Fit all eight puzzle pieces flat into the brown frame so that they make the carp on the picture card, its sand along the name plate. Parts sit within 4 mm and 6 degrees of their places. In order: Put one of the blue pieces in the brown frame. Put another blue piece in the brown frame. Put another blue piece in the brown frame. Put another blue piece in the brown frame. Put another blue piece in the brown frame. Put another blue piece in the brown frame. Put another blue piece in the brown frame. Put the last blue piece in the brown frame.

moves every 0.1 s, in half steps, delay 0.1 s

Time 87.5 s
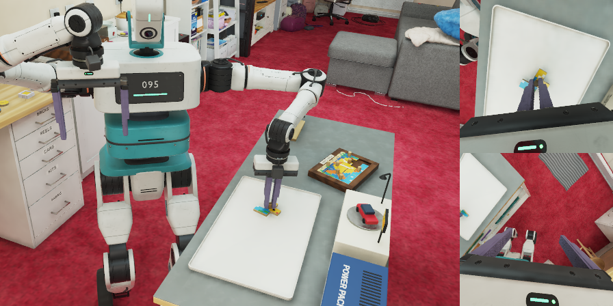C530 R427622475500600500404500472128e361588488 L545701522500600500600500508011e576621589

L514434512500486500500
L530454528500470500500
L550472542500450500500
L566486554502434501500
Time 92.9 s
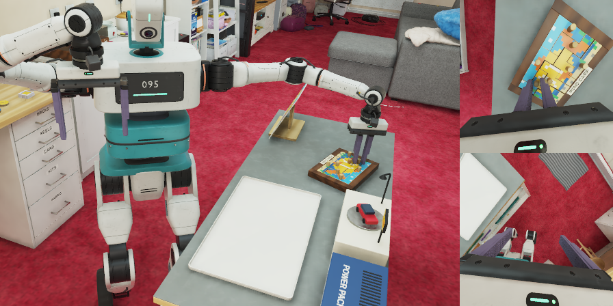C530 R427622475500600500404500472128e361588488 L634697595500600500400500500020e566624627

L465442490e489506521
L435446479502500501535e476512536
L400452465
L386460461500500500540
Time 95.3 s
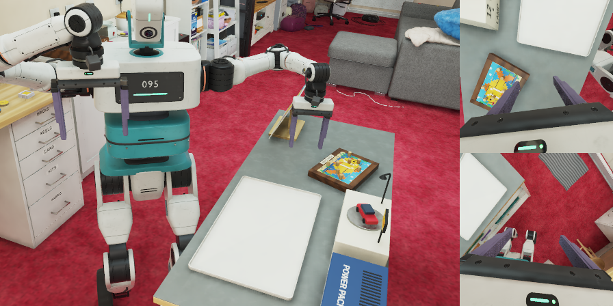C530 R427622475500600500404500472128e361587489 L577674576500600500400500500090e552618646

done
